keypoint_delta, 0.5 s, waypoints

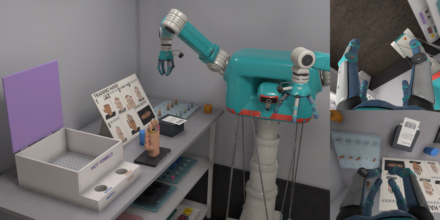R 4 625 2189, -2 100 -1, -92 -2 -40, 24, tips 0 -18 123, 18 0 123, 0 19 123, -18 0 123. L 494 572 1452, 0 100 0, -93 0 36, 126, tips 0 73 123, 73 0 123, 0 -73 123, -73 0 123. Base. Camera 921, 0 36 93, 100 0 0

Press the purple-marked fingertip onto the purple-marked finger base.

R527522647496501496503501504t500501500i500500500m500500500r500500500 L500500500500501500500501500 B500500500
